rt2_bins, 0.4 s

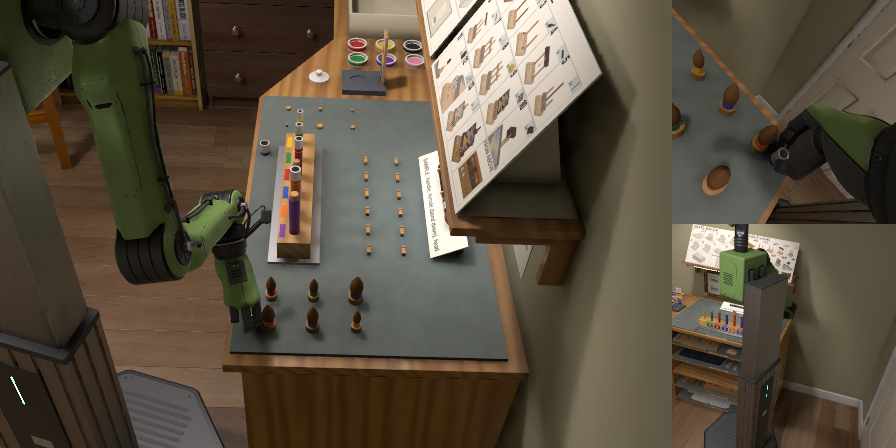R 80 -349 860, 0 0 -100, -82 -57 0, 13, tips 15 33 124, 24 62 126, 6 60 125, -10 41 61. Base. Camera -718 -719 1972, 69 18 -70, 29 -96 4

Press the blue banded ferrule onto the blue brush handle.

0 128 130 139 128 128 133 255 128 128 128 128 128 128 128 128 128 128 129 126 128 128 128
